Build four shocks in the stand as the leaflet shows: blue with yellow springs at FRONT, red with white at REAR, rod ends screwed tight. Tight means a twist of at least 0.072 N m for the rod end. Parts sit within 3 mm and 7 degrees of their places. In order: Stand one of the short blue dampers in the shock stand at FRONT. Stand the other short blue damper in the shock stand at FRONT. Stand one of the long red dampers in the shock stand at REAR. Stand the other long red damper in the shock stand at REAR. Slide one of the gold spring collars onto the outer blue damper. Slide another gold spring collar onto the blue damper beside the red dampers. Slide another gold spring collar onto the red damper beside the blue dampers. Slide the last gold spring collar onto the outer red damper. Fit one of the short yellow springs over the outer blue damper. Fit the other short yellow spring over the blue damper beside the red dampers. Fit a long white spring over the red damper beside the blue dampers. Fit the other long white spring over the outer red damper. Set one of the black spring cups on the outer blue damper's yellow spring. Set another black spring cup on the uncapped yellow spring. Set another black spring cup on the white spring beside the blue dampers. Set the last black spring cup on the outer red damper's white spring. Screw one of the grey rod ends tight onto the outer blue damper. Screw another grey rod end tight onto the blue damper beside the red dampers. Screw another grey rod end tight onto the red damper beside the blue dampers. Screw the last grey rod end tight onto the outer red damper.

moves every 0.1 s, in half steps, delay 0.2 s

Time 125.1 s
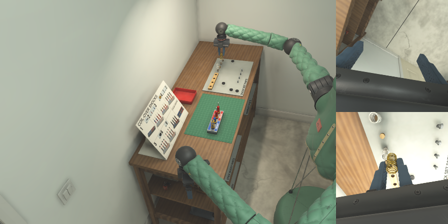C542 R564813735500600501593500464021e683786697 L488796443500600500497500400110e573769353

R478494387e485472503
R479492390e482466503
R480494388e476458503
R480492391
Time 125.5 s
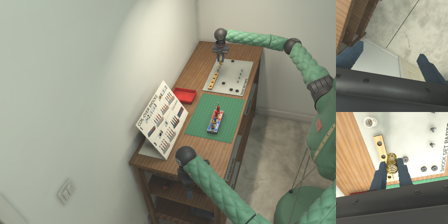C542 R560812714500600501593500464021e682785697 L488796443500600500497500400110e573769353

R480492388
R479492390
R479492392
R480492388
